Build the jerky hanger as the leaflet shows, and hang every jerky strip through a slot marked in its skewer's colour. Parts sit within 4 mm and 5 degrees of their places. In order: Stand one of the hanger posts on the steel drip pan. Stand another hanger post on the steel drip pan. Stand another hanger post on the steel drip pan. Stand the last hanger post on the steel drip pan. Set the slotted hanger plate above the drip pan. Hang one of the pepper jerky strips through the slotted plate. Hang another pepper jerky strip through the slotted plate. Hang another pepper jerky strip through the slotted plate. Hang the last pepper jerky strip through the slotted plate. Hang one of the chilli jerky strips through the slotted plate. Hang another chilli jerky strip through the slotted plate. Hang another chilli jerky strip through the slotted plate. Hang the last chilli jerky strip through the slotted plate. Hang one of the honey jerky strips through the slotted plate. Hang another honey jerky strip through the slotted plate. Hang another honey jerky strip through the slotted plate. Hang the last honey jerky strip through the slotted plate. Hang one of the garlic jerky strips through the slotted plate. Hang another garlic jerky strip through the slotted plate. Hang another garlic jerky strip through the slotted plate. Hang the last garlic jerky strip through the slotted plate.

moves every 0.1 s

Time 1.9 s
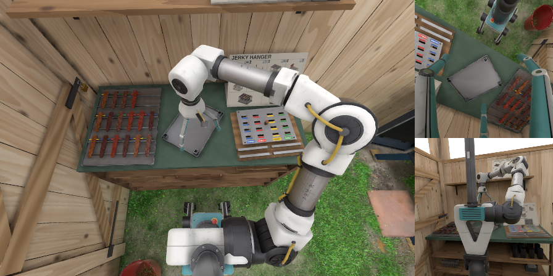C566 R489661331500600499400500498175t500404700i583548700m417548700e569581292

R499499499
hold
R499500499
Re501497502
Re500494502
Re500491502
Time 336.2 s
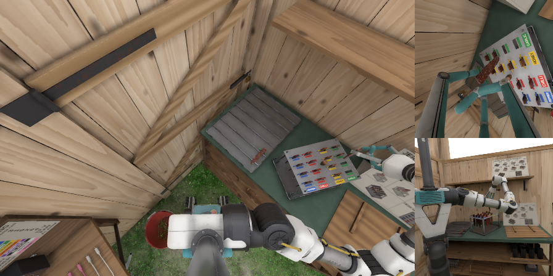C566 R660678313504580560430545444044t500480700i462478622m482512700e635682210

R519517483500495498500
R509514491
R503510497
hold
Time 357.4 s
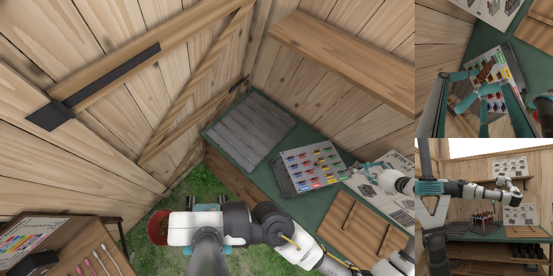C565 R669698300507587548433540437045t500480700i462478622m481511700e628678196

R498508503
R498508501
hold
hold
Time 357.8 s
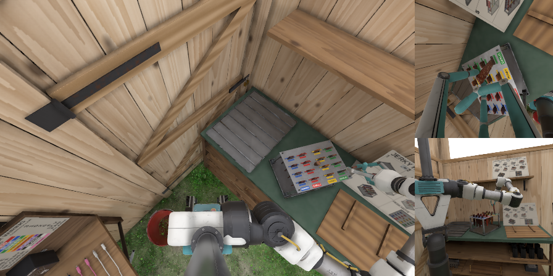C566 R669701300507587548433540437045t500480700i462478622m481511700e627679195

hold
hold
R501506502500500501500e502504505
R504514504499500502500e503504507
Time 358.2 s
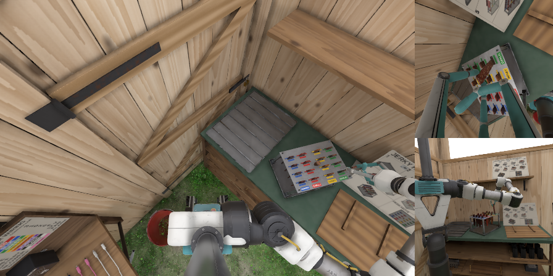C566 R669701301507587548433540437045t500480700i462478622m481511700e627679195

R509523506497500505500e507501512
R512528508494499507500e511496516
R512533507492500510500e514493520
R511536506491500511500e515492522
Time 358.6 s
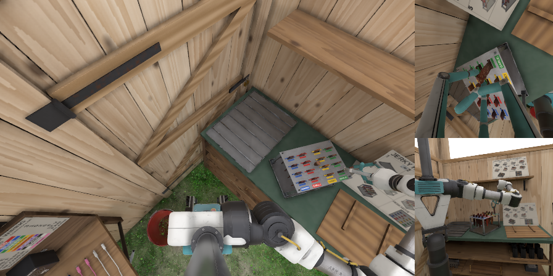C565 R672711302500590543431531435045t500480700i462478622m481511700e630679200

R508535504493500509500e511495517
R505531502496500505500e506500511
R502525500498500502500e501504504
R500519499e499505501
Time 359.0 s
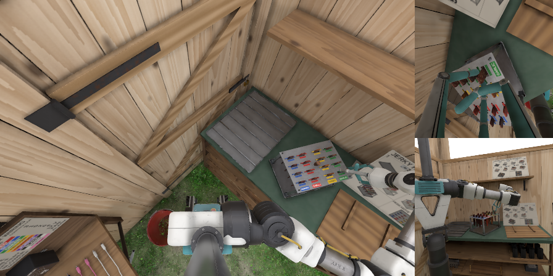C566 R674722303492592537429521433045t500480700i462478622m481511700e632678203

R499512499e499505501
Re500502501
hold
hold
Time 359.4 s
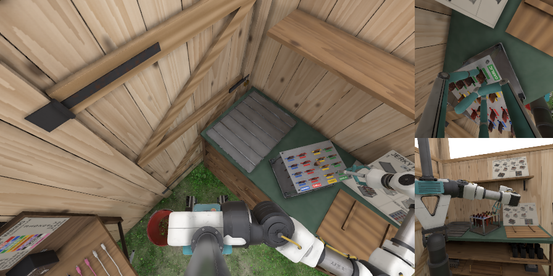C566 R674726303492593537429521433045t500480700i462478622m481511700e631679203

R499498500
hold
Rt500499499m498501500
hold
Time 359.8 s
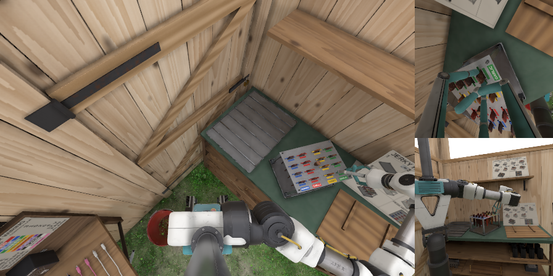C566 R674726302492593537429521433046t500479700i462478622m480511700e631679203

Rt500498500m498501500
Rt500497501
Rt500497501
Rt500498500
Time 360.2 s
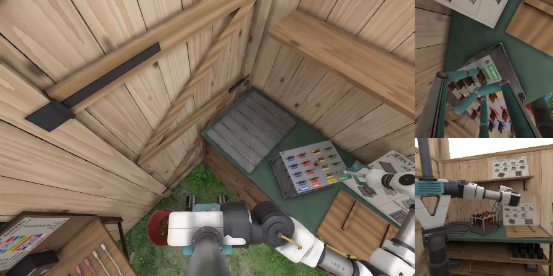C566 R674725302492593537429521433049t500476700i462478622m478512700e631679203

Rm499501499
Rt500499499
Rt500498500
hold
Rt500499500
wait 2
R499490500
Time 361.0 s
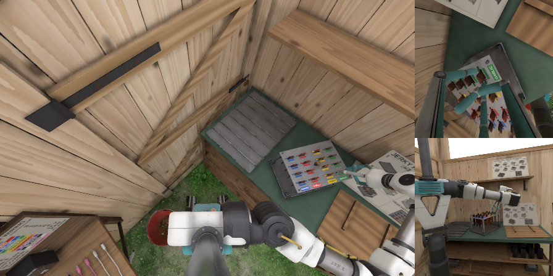C566 R674725302492593537429521433052t500473700i462478622m477513699e631679203

R498479500
R495467497e504493504
R489461492e501494499
R478463480e494498488
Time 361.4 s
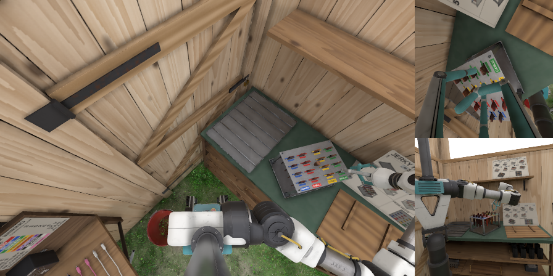C566 R673715301492592537429521433052t500473700i462478622m477513699e632677203

R467469468e485503476
R458475459e478507468
R455478457e474509465
R457482460e474502465
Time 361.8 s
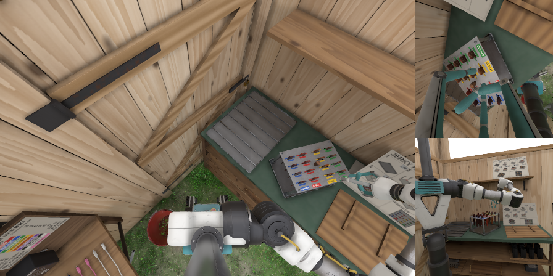C565 R660707288493592537429522433052t500473700i462478622m477513699e625679193

R463485465e476493467
R470488473e480489472
R478491480e485494481
R486494489e492496490
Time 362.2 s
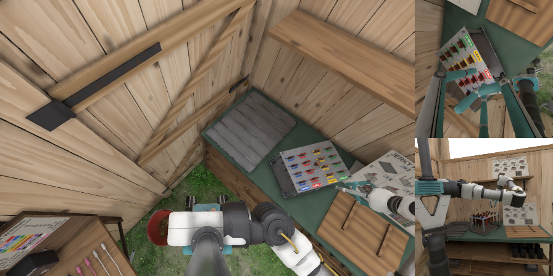C565 R651703279493593537429521433052t500473700i462478622m477513699e618677183

Re497498496
hold
hold
hold
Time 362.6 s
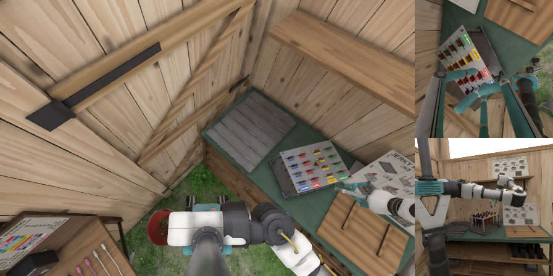C565 R650703278492593537429521433052t500473700i462478622m477513699e617676181

hold
hold
hold
hold
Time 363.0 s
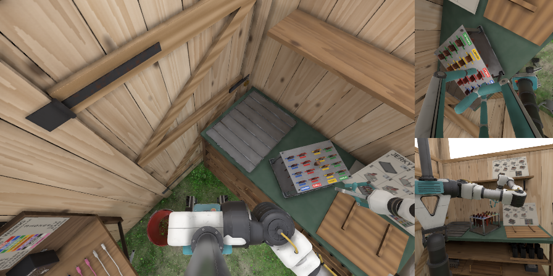C565 R650703278492593537429521433052t500473700i462478622m477513699e617676181

hold
hold
hold
hold
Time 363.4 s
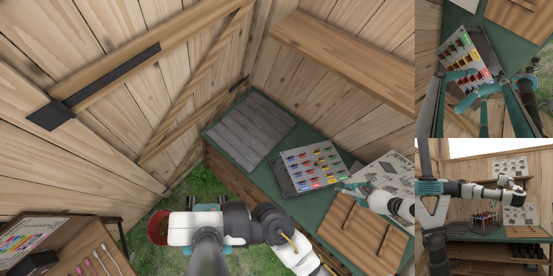C565 R650703278492593537429521433052t500473700i462478622m477513699e617676181

done
